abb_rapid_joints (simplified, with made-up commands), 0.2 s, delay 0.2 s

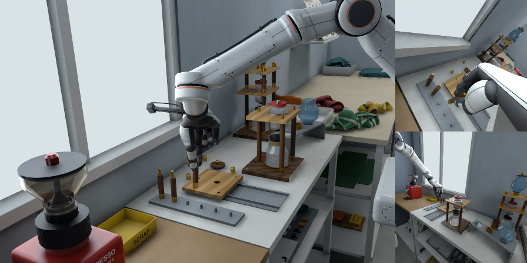R joints -31 39 79 -64 84 88, 683 215 151, 1 0 -100, 43 -90 0, 5, tips 22 53 176, 34 75 177, 9 84 178, -14 57 87, -30 57 78. Torso joints 531. Base. Camera 121 1099 593, 50 -81 -31, -86 -51 -5
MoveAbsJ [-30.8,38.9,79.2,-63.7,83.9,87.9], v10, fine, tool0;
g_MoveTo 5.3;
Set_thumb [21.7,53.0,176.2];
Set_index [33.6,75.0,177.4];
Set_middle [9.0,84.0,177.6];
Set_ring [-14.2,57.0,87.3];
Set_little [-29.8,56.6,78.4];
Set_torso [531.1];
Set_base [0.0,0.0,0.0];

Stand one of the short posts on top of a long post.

MoveAbsJ [-28.1,23.6,96.7,-63.4,80.2,88.8], v400, fine, tool0;
g_MoveTo 0.0;
Set_thumb [22.6,64.7,172.7];
Set_index [32.2,70.1,175.6];
Set_middle [8.7,77.5,174.8];
Set_ring [-14.1,58.4,81.5];
Set_little [-30.1,58.1,74.0];
